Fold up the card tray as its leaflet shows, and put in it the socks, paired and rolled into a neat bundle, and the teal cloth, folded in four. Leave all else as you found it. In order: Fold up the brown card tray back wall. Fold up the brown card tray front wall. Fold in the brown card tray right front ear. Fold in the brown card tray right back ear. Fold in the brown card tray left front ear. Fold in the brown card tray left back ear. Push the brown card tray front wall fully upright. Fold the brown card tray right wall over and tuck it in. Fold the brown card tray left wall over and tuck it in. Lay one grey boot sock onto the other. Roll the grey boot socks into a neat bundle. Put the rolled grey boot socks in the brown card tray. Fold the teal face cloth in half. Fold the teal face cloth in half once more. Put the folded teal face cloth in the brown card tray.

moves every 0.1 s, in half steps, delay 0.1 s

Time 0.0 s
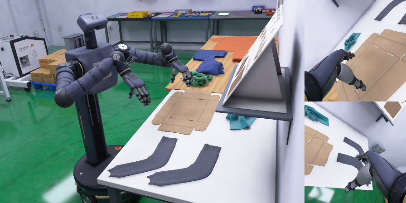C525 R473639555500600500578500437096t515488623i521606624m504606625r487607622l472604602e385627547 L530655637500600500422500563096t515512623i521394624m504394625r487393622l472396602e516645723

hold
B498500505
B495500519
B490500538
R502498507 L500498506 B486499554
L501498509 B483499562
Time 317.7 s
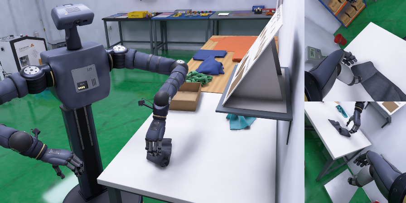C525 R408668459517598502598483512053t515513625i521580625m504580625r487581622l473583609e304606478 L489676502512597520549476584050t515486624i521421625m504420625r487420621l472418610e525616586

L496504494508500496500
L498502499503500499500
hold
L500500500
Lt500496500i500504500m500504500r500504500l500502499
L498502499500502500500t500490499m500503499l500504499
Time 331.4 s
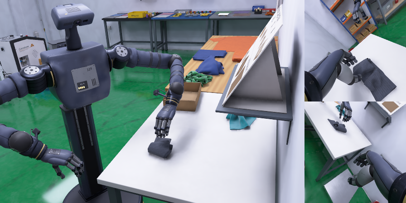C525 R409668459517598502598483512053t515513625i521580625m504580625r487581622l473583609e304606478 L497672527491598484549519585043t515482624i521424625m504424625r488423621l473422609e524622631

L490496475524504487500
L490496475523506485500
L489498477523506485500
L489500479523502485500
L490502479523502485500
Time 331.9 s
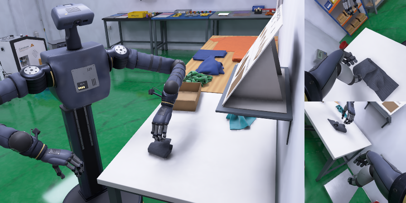C525 R409668459517599502598483512053t515513625i521580625m504580625r487581622l473583609e304606478 L495671521504600505554493584043t515482624i521424625m504424625r488423621l473422609e526625613

L492506480523502485500
L490510481523502485500
L490512481523500485500
L492514482522500487500
L493512485517502489500
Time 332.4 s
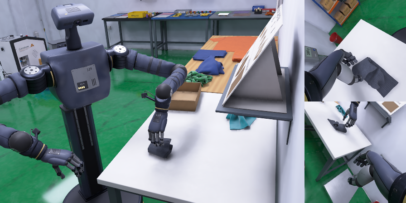C525 R409668459517599502598483512053t515513625i521580625m504580625r487581622l473583609e304606478 L493674517518595526552468579043t515482624i521424625m504424625r488423621l473422609e525625595

L495508490512502491500
L498504495507500494500
hold
L500500500500500500500
hold
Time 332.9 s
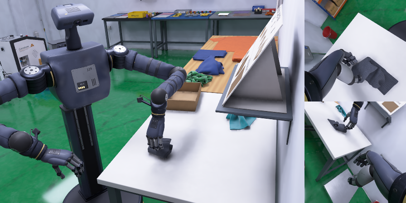C525 R409668459517598502598483512053t515513625i521580625m504580625r487581622l473583609e304606478 L493675515523591534551459576043t515482624i521424625m504424625r488423621l473422609e524625590

hold
L498506499
L498512499
L496518499502500501500
L496524499503500499500
L496526499
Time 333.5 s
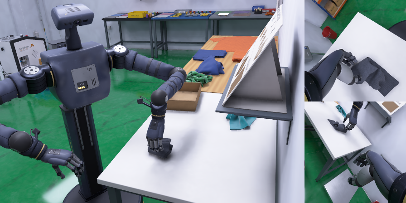C525 R409668459517598502598483512053t515513625i521580625m504580625r487581622l473583609e304606478 L492678515523591534551459576043t515482624i521424625m504424625r488423621l473422609e523627589

L497526497
L499526497
L500528500
L500526500
L499522502
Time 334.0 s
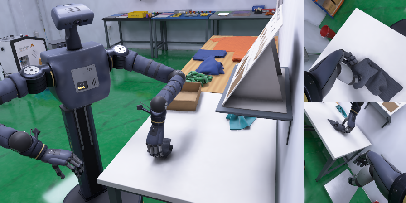C525 R408668459517598502598483512053t515513625i521580625m504580625r487581622l473583609e304606478 L492685515523591535550458576043t515482624i521424625m504424625r488423621l473422609e522629589

L501516509
L505510517
L506506519
L505502515
L503500510
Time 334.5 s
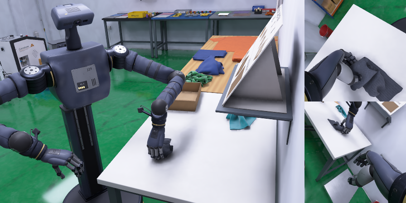C525 R408668459517598502598483512053t515513625i521580625m504580625r487581622l473583609e304606478 L492689518523591534550458576043t515482624i521424625m504424625r488423621l473422609e522631592

hold
Lt501501500
hold
Lt500495500i500504500m500505500r500504500l500504500
Lr500505500l500505500
Li500504500m500505500r500505500l500505500
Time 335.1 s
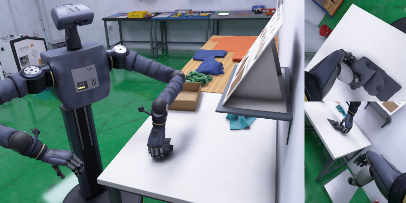C525 R408668459517598502598483512053t515513625i521580625m504580625r487581622l473583609e304606478 L493689518523591535550458576042t515482624i521425625m504425626r488424621l473423609e522631593

Lt500496500i500504500m500505500r500505500l500505500
Lt500496500i500504500m500505500r500505500l500505500
Lt500496500i500504500m500506500r500505500l500505500
Lt500495500i500504500m500506500r500505500l500505500
Lt500495500i500505500m500506500r500505500l500505500
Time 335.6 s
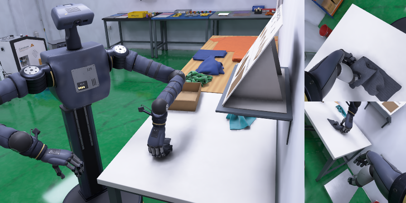C525 R409668459517598502598483512053t515513625i521580625m504580625r487581622l473583609e304606478 L493688518523591535550458576029t515476625i521431625m504433626r488432621l472431609e522631593

Lt500494500i500505500m500506500r500505500l500505500
Lt500494500i500505500m500506500r500505500l500505500
L502502501t500493499i500505500m500506499r500505500l500505500
Lt500492499i500505500m500507499r500505500l500505500
Lt500492499i500506500m500506499r500505500l500505500
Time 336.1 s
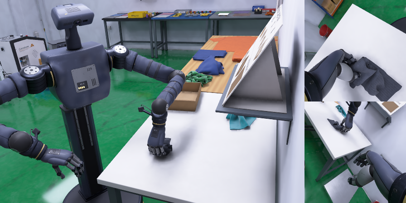C525 R408668459517598502598483512053t515513625i521580625m504580625r487581622l473583609e304606478 L493688518523591535550458576018t515472625i521438626m504441626r488440622l472439609e522631593

Lt500497499i500506499m500506499r500505500l500505500
Li500507499m500507499r500505500l501506500
Li500507499r500505500l501506500
Lm500507499r500505500l500505500
Li500506499m500506499r500505500
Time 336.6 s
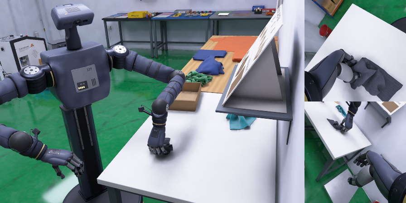C525 R408668459517598502598483512053t515513625i521580625m504580625r487581622l473583609e304606478 L493689518523591535550458576013t515475625i521445626m504448626r488448622l472449609e522631593

L500500500i500506499
Li499506499
Li499506499
Lt500487498i499504499m501505498
Lt501482497i499505498m501506498
